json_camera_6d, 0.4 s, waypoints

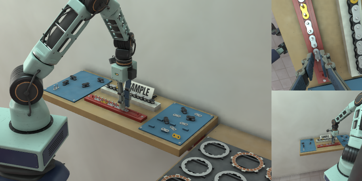R -46 54 1872, 0 89 46, 61 -37 71, 18. Base. Camera 1846, 0 -89 -47
{"arm": {"position": [-0.046, 0.054, 1.872], "rotation": [-0.796, -0.282, 0.535, 0.605, -0.367, 0.706], "gripper": 0.018}, "base": [0.000, 0.000, 0.000]}

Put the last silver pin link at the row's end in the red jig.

{"arm": {"position": [-0.083, 0.021, 1.884], "rotation": [-0.719, -0.324, 0.614, 0.695, -0.334, 0.637], "gripper": 0.020}, "base": [0.000, 0.000, 0.000]}
